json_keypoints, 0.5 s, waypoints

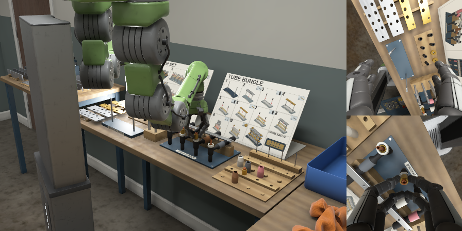R 439 119 952, 0 0 -100, -96 29 0, 12, tips 19 -14 147, 18 14 147, -18 7 143, -18 -6 143. L 302 589 1068, 0 0 -100, 100 -9 0, 126, tips 18 74 147, 18 -74 147, -18 -74 147, -18 74 147. Base. Camera -263 -995 1529, 44 82 -35, 88 -48 0
{"right": {"points": [439.6, 119.5, 1071.7, 454.5, 114.6, 951.6, 423.8, 123.9, 951.7], "thumb": [18.7, -14.0, 146.7], "index": [18.4, 14.1, 146.8], "middle": [-18.4, 6.8, 143.4], "ring": [-18.4, -5.6, 143.3]}, "left": {"points": [301.6, 588.8, 1188.3, 374.3, 582.4, 1068.2, 228.8, 595.5, 1068.3], "thumb": [18.4, 74.0, 146.6], "index": [18.4, -74.1, 146.5], "middle": [-18.4, -74.1, 146.5], "ring": [-18.4, 74.1, 146.5]}, "base": [0.0, 0.0, 0.000]}

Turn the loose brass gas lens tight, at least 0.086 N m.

{"right": {"points": [451.5, 102.8, 1072.0, 452.3, 93.1, 952.0, 450.7, 113.0, 952.0], "thumb": [18.2, -6.5, 144.2], "index": [18.4, 3.1, 142.8], "middle": [-18.4, 5.8, 143.4], "ring": [-18.4, -4.6, 143.3]}, "left": {"points": [301.4, 588.3, 1188.5, 374.0, 581.9, 1068.5, 228.5, 595.0, 1068.6]}, "base": [0.1, 0.0, 0.000]}
